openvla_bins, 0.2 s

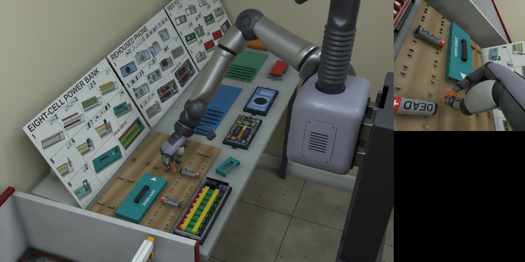R -73 112 1541, 1 80 61, -81 36 -46, 1, tips 13 29 104, 13 50 105, 6 36 58, -8 34 51. Base. Camera 1065, -1 -79 -61

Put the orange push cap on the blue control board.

155 133 113 126 103 110 0 128 128 128 128 128 128 128 128 126 128 128 127 128 128 128
